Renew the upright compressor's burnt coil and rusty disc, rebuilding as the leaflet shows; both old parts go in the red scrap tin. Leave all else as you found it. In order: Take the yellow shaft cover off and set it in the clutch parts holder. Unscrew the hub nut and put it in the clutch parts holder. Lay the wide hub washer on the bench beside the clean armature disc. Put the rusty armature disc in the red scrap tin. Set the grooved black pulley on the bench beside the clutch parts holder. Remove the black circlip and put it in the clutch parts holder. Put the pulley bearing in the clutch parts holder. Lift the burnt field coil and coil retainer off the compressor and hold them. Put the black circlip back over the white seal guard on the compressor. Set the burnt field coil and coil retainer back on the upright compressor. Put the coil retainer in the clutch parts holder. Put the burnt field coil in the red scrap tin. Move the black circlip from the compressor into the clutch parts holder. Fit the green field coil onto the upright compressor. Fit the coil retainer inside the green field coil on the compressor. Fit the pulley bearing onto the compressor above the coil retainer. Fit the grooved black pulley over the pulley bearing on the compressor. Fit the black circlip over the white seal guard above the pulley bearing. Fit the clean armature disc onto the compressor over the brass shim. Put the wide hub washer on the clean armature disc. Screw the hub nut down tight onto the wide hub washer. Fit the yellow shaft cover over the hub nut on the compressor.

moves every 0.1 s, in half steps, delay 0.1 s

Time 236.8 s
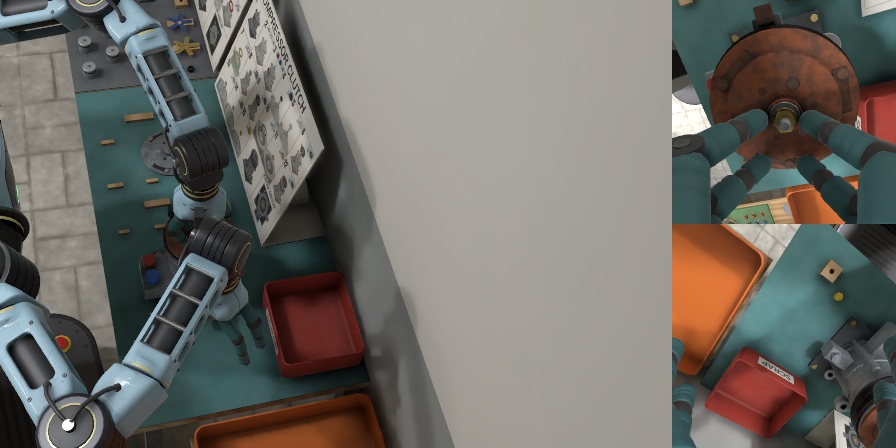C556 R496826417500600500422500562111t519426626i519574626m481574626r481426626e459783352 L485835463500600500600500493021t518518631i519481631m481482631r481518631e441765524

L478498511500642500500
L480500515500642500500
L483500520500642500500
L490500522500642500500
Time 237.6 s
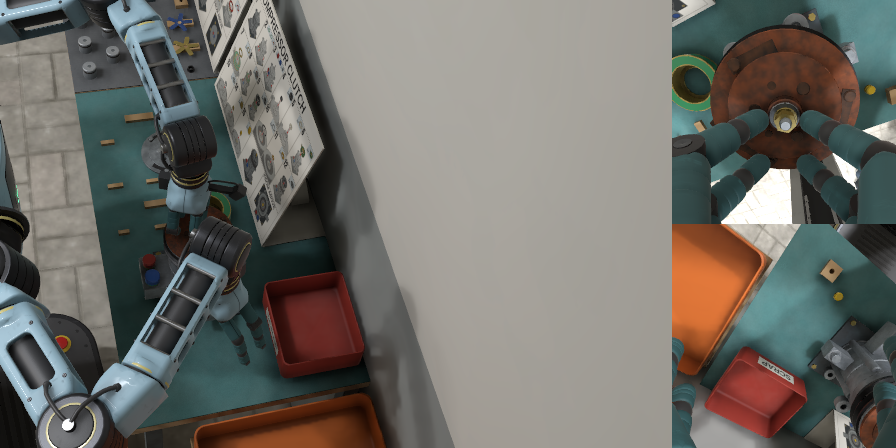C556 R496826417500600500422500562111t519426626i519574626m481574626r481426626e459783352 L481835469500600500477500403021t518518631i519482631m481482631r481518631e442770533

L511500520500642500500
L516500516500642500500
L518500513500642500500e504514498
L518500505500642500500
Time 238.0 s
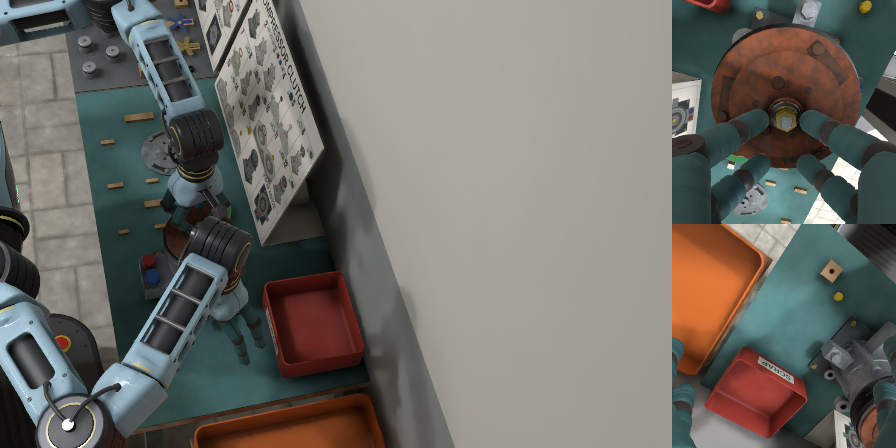C556 R496826417500600500422500562111t519426626i519574626m481574626r481426626e458783352 L484835472500600500411500455021t518518631i519482631m481482631r481518631e442774536

L518500503500634500500
L512498501500594500500
L506498502500548500500
hold
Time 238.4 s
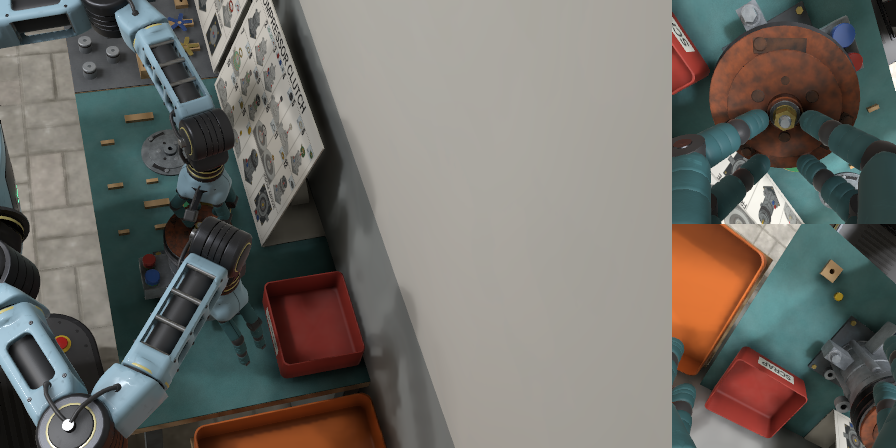C556 R496826417500600500422500562111t519426626i519574626m481574626r481426626e458783352 L487835472499600500403499524021t518518631i519482631m481482631r481518631e443777535

hold
hold
L496500499501508498500t500496500i500505500m500505500r500495500
L497500498500516500500
L498500499500516500500t500496500i500505500m500505500r500495500
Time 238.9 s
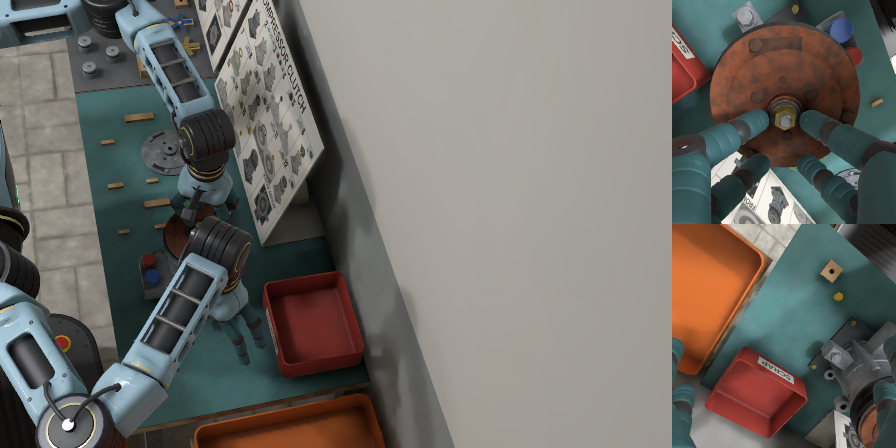C556 R496826417500600500422500562111t519426626i519574626m481574626r481426626e459783352 L487835472500600500404500528019t518518631i519482631m481482631r481517631e443777535

Lt500496500i500505500m500505500r500495500
Lt500498500i500500499m500505500r500495500
L496498502498498499500t500501500m500505500r500495500
Li500499500m500505500r500495500
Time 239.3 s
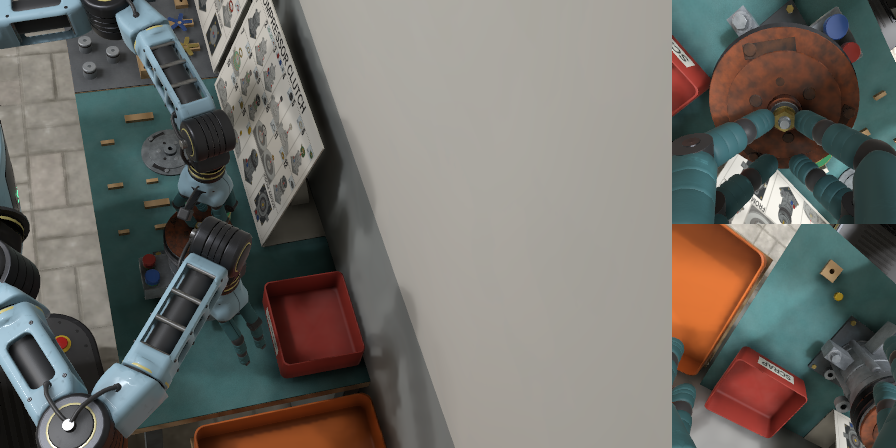C556 R496826417500600500422500562111t519426626i519574626m481574626r481426626e459783352 L487835472499600500406499535012t518514631i519486632m481489631r481511631e443777534

L497500500m500505500r500495500
L497500500500498500500t500497499i500504499m500504498r500496498
Lt500492497i500511496m500509495r500490495
L496498502500494500500t500493498i500509497m500507496r500492496
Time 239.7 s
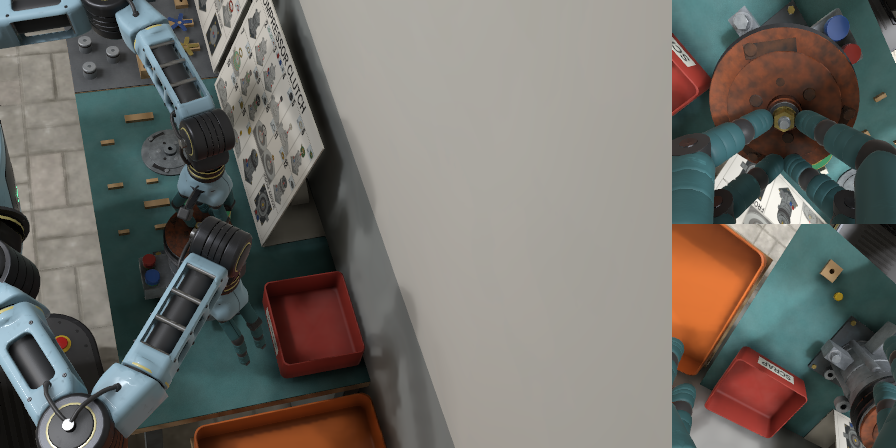C556 R496826417500600500422500562111t519426626i519574626m481574626r481426626e459783352 L487835472500600500406500533013t518514631i519486631m481493631r481507631e443777535

L494498501500486500500r500493497
L492500501500470500500
L489500502501450498500t500495498i500508497m500508496r500492496
L484500501501416498500t500494498i500510496m500510496r500491495
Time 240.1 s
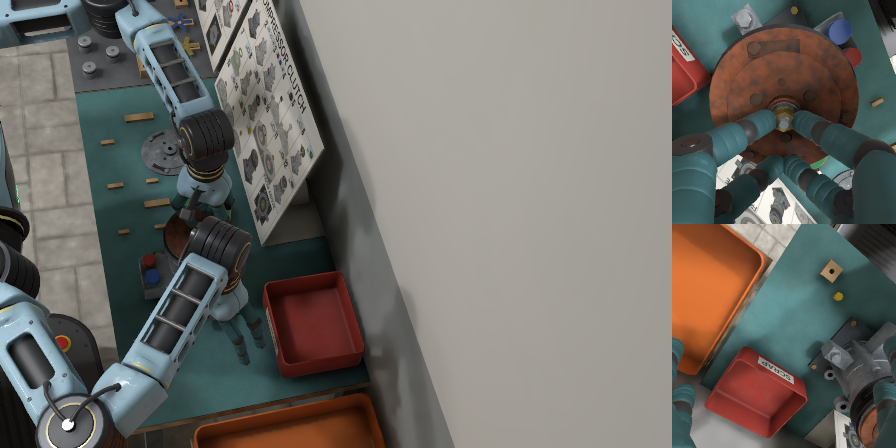C556 R496826417500600500422500562111t519426626i519574626m481574626r481426626e459783352 L487835472500600500403500522009t518512630i519487631m481494630r481506631e443777535

L478500500500388500500t500493498i500511496m500511495r500489495
L478500497500370500500t501492497i500512495m500512494r500488494
L477500494500364500500t501491497i500513495m500513494r500487494e497480498
L479500488500362500500i500515494m500514493r500486493e497476491
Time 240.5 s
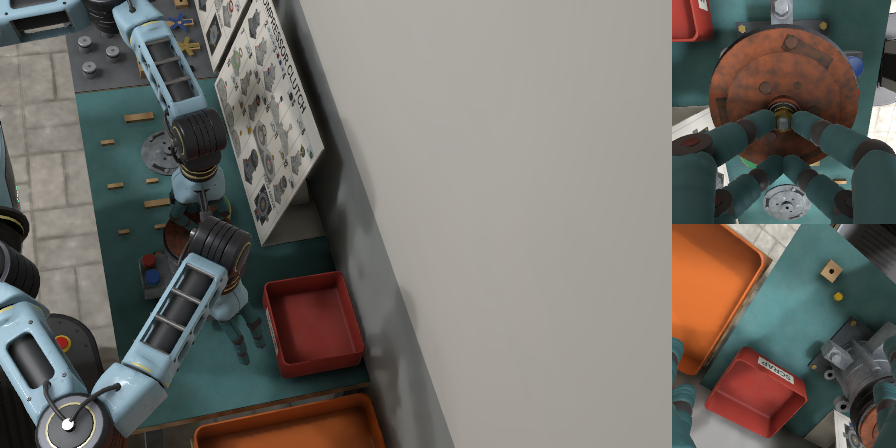C556 R496826417500600500422500562111t519426626i519574626m481574626r481426626e458783352 L484835472500600500410500457009t518512630i519487630m481494630r481505630e442774536

L481500485500362500500t500490496i500516493m500515492r500485492
L488500482500362500500t500490495i500517492m500516491r500484491
L491500482500362500500t500489495i500519491m500517490r500483490
L495500479500360500500t500488495i500520491m500518490r500481490
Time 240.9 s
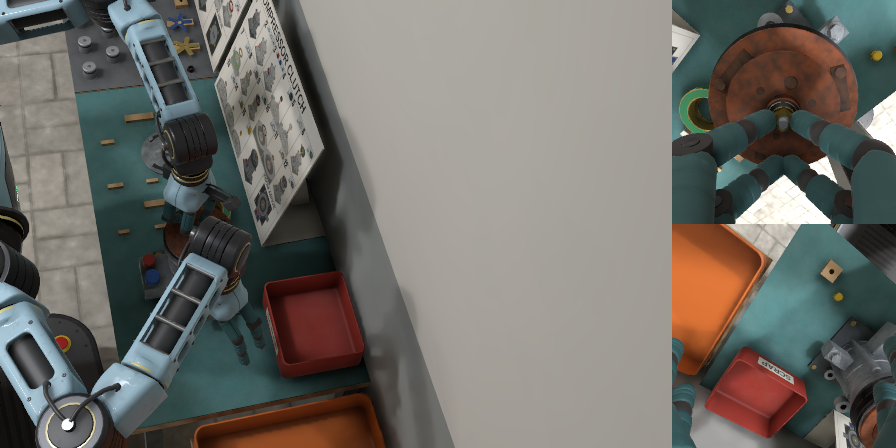C556 R496826417500600500422500562111t519426626i519574626m481574626r481426626e459783352 L481835469500600500462500408008t518511630i519487630m481494630r481505630e442771534

L499498480500360500500t500488495i500521490m500519489r500480489
L504498481500362500500t500487494i500522489m500520488r500479488
L508500481500362500500t500486493i500523488m500522487r500478487
L513500485498362499500e497480469
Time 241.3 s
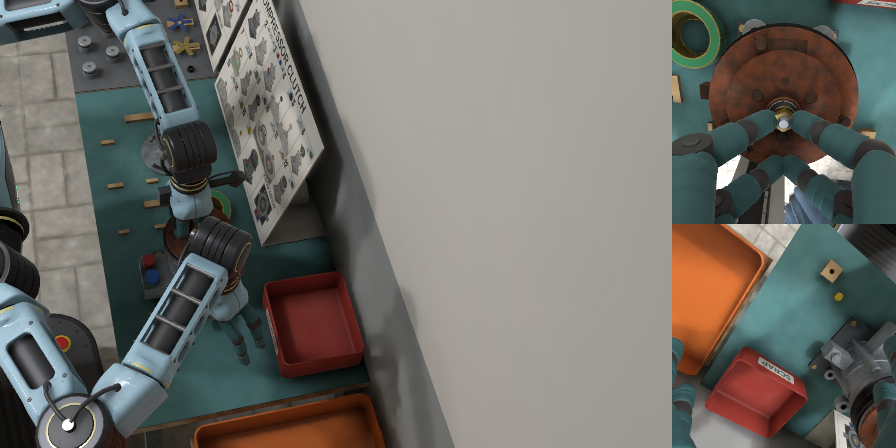C556 R496826417500600500422500562111t519426626i519574626m481574626r481426626e459783352 L482835465500600500544501410008t518511630i519488630m481495630r481505630e442768530

L515498489498362499500
L517498493500362500500
L518500498500362500500
L519500501501362498500
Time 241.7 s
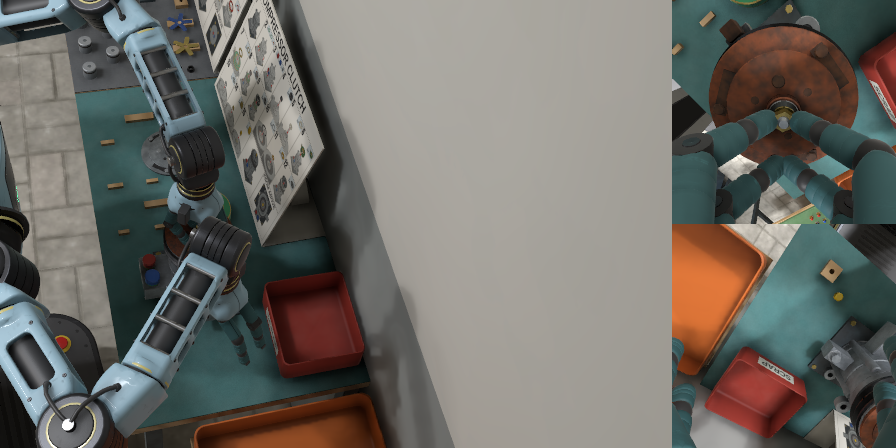C556 R496826417500600500422500562111t519426626i519574626m481574626r481426626e459783352 L485835463500600500596500473007t518511630i519488630m481495630r481505630e441765525

L518498505501362498500
L516498511501362498500
L514498515500362500500
L512498518498362499500
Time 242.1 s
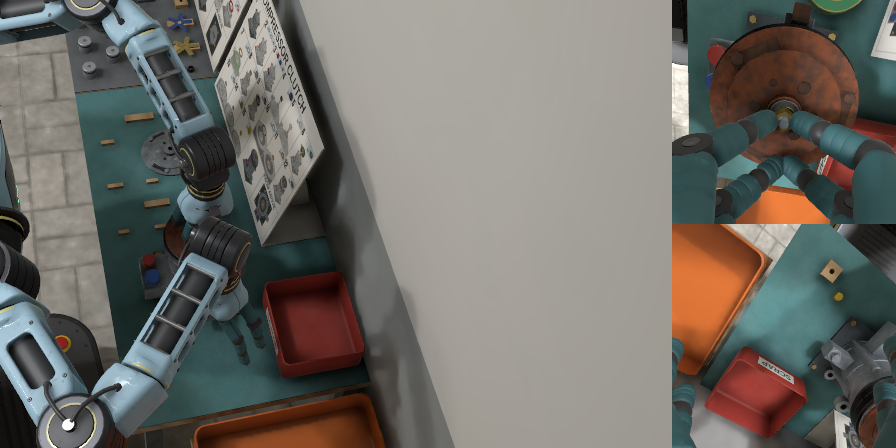C556 R496826417500600500422500562111t519426626i519574626m481574626r481426626e459783352 L488835464500600500584500554007t518511630i519488630m481495630r481505630e441763521

L508498520498362499500
L502498521501362498500
L500498522500370500500
L497500515500408500500
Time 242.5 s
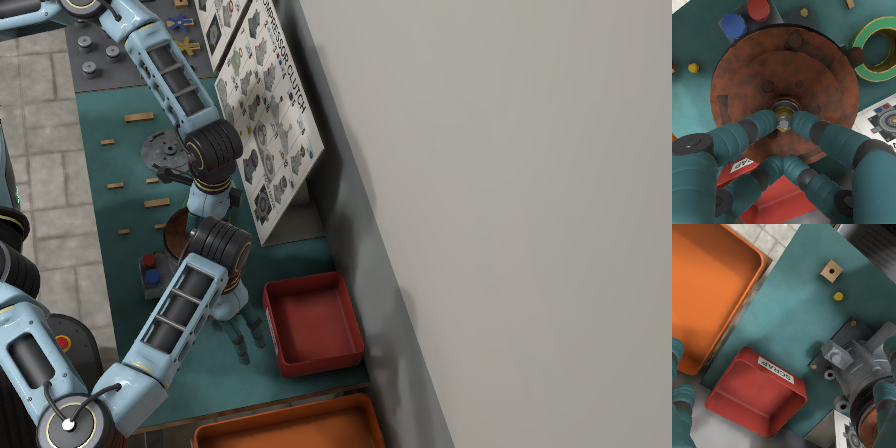C556 R496826417500600500421500562111t519426626i519574626m481574626r481426626e459783352 L490834467500600500505500600007t518511630i519488630m481495630r481505630e438758520

hold
hold
hold
hold
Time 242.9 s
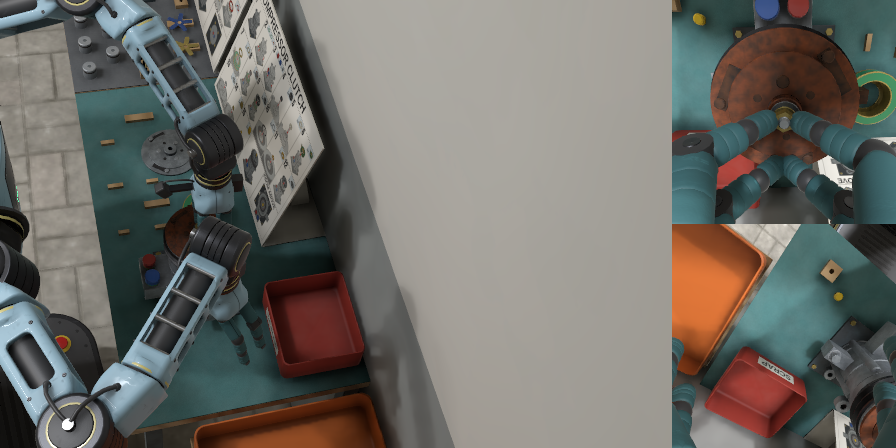C556 R496826417500600500422500562111t519426626i519574626m481574626r481426626e459783352 L490834469500600499476501597007t518512630i519488630m481495630r481505630e438757521

L499498502500502500500t500489496i500517492m500517491r500483491
L499498502500512500500t500496498i500506497m500506497r500494497
L499500494501552498500t500501500i500499500m500499500r500501500
L498500486501598498500t500503500i500497500m500497500r500503500
L494500481500628500500t500505500i500496500m500495500r500505500
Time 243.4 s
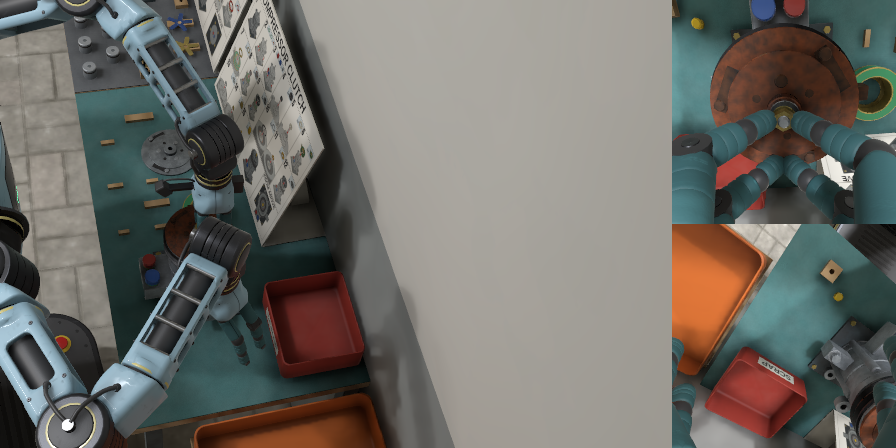C556 R496826417500600500422500562111t519426626i519574626m481574626r481426626e459783352 L491834468500600500485500599010t518512630i519487630m481493630r481506630e438758521

L489500480500640500500t500507500i500494500m500491500r500510500e511524498
L485500482500642500500t500506501m500491501e509520501
L481498485500642500500t500501501i500498501r500508501e507518505
L478498490500642500500e508518510
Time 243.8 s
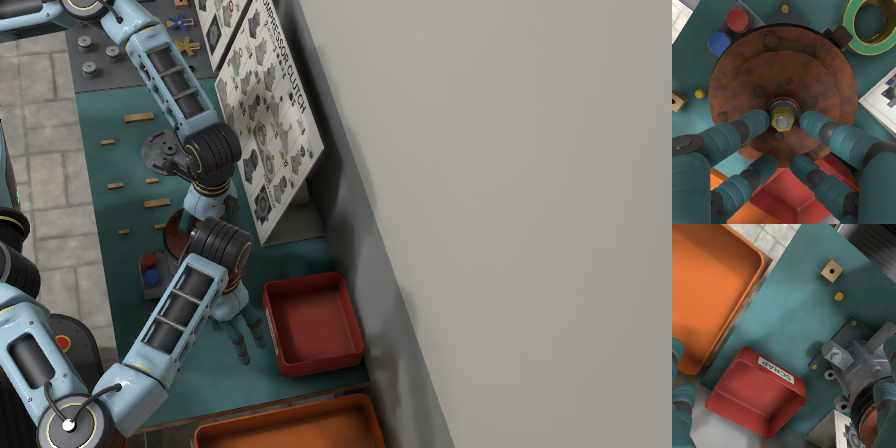C556 R497826417500600500422500562111t519426626i519574626m481574626r481426626e459783352 L490835465500600500562500579022t518519630i519481631m481486630r481514631e440761521

L477498494500642500500i500501500m500498500
L474500499500642500500i500501500r500501500
L474500502500642500500
L475500507498642499500
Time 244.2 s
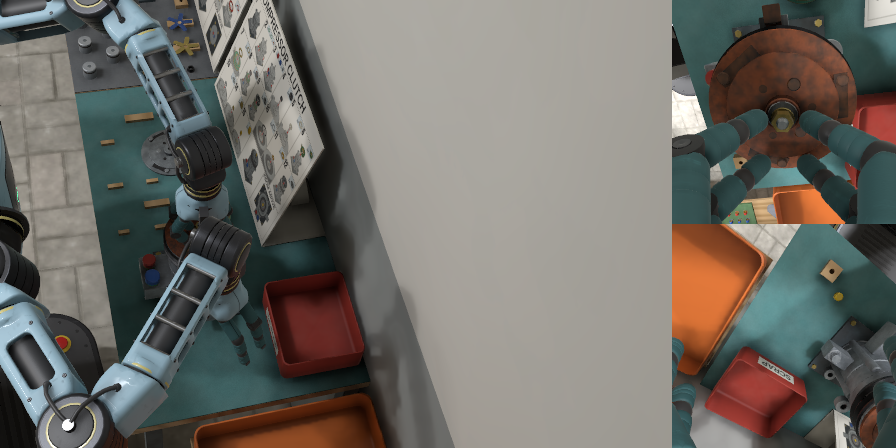C556 R496826417500600500422500562111t519426626i519574626m481574626r481426626e459783352 L486834463500600500600500504021t518518631i519481631m481482631r481518631e441764523

L478498511500642500500
L480498518500642500500
L483498520500642500500
L488500524500642500500
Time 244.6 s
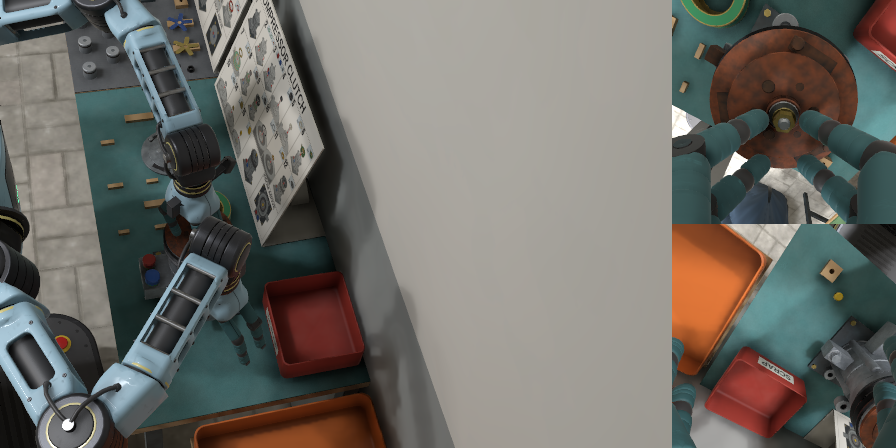C556 R496826417500600500422500562111t519426626i519574626m481574626r481426626e459783352 L482834465500600500559500419020t518518631i519482631m481482631r481518631e442768530

L492500521500642500500
L498500523500642500500
L503500524500642500500e500516517
L507500522500642500500
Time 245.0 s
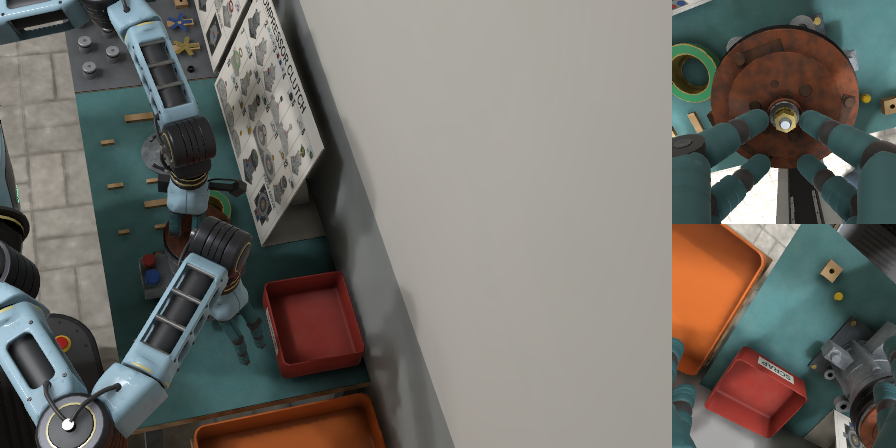C556 R496826417500600500422500562111t519426626i519574626m481574626r481426626e458783352 L481834468500600500487500401020t518518631i519482631m481482631r481518631e442771534

L511498520500642500500
L514498515500642500500
L516500511500642500500
L520500507500642500500
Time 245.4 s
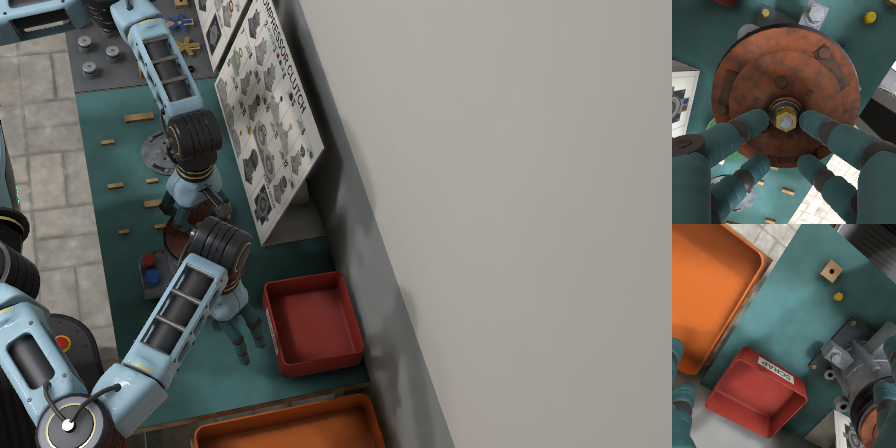C556 R496826417500600500422500562111t519426626i519574626m481574626r481426626e459783352 L484834472500600500411500455020t518518631i519482631m481482631r481518631e442775536

L518500503500634500500
L512498501500594500500
L504498501501548498500
hold
